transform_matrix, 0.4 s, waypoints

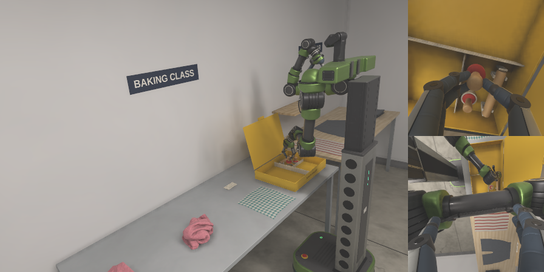R 265 -215 734, 0 0 -100, 100 0 0, 126, tips 0 -75 146, 12 74 147, -12 74 147. L 438 -130 101, 0 1 -100, 99 15 0, 17, tips 0 17 144, 12 -17 146, -12 -16 146. Base. Camera -645 1680 1040, 72 -62 -32, -68 -73 -10
right matrix: 0.000 1.000 -0.002 0.265 1.000 0.000 0.000 -0.215 0.000 -0.002 -1.000 0.734; gripper: 0.126; thumb: 0.000 -0.075 0.146; index: 0.012 0.074 0.147; middle: -0.012 0.074 0.147
left matrix: -0.152 0.988 -0.001 0.438 0.988 0.152 0.005 -0.130 0.005 0.000 -1.000 0.101; gripper: 0.017; thumb: 0.000 0.017 0.144; index: 0.012 -0.017 0.146; middle: -0.012 -0.016 0.146
base: 0.000 0.000 0.000

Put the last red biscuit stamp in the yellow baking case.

right matrix: 0.000 1.000 -0.002 0.265 1.000 0.000 0.001 -0.216 0.001 -0.002 -1.000 0.734
left matrix: -0.105 0.994 0.001 0.440 0.994 0.105 -0.001 -0.147 -0.001 0.001 -1.000 0.093; gripper: 0.002; thumb: 0.000 -0.002 0.136; index: 0.012 0.001 0.138; middle: -0.012 0.004 0.138
